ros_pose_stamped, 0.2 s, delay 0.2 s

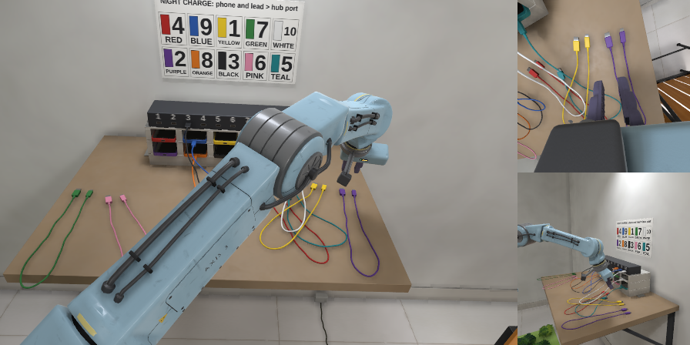R 793 -209 136, 40 9 -91, 21 -98 0, 19. Camera 15 -242 609, 78 27 -56, 36 -93 5
pose: {position: {x: 0.7925, y: -0.2088, z: 0.1359}, orientation: {x: -0.972, y: -0.101, z: -0.211, w: 0.023}}
gripper: {position: 0.0189}

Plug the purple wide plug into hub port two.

pose: {position: {x: 0.7839, y: -0.2568, z: 0.1054}, orientation: {x: -0.978, y: -0.086, z: -0.187, w: 0.018}}
